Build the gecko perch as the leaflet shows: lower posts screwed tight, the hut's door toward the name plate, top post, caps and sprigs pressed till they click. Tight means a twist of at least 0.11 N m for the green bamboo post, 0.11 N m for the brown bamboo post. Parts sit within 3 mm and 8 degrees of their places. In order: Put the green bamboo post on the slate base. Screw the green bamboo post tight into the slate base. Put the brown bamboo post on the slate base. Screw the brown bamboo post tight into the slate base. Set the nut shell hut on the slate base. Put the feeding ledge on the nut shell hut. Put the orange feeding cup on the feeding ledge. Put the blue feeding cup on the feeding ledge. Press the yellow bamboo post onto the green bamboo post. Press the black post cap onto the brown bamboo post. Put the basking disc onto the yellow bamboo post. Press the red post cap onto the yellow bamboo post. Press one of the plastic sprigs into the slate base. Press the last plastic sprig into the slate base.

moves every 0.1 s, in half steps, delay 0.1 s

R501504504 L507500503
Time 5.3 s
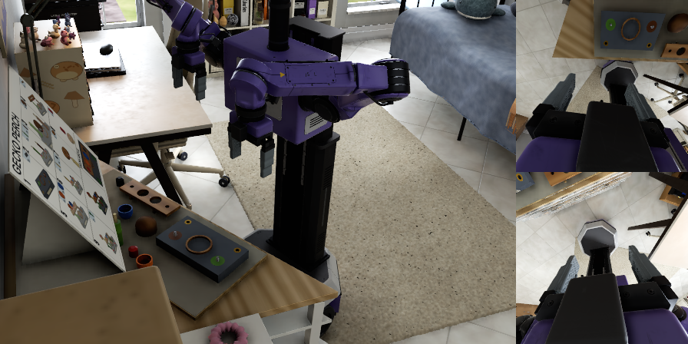C534 R454680619498600500430499572094e427623702 L501678521502600502431500573094e586631551

R506494501 L510490500
R506480501e493484469 L510478500e444474487
R506462501e493466469 L509462502e444456487
R505444503e495450468 L507444503e444440487
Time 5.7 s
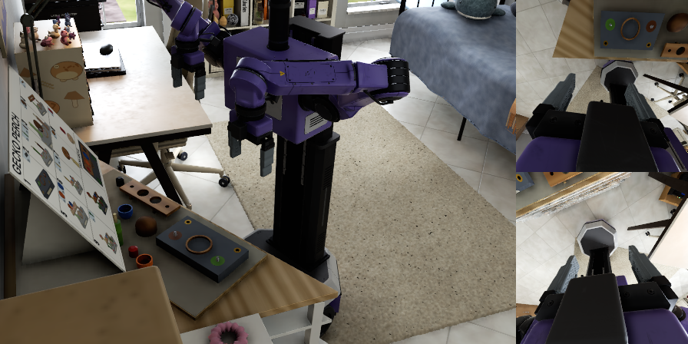C534 R454678619499600500430499572094e427623702 L501676521502600502431500572094e586630551

R505438503e495446468 L507436505e443436490
R507438503e495448468 L507436503e443436490
R507446503e493450467 L509444502e442440488
R507462503e491456465 L509462502e445450483
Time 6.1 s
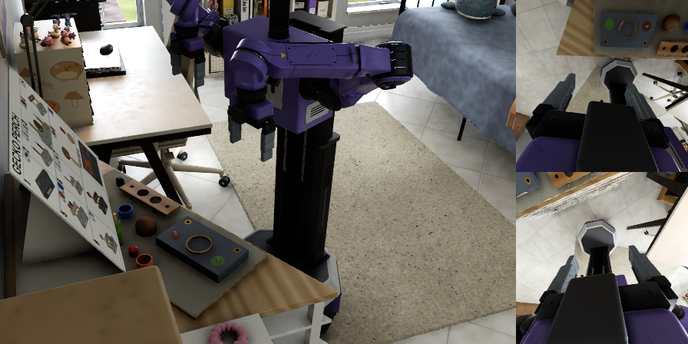C534 R454668619499600500430499572094e427614702 L501665521502600502431500572094e586621552

hold
hold
hold
hold
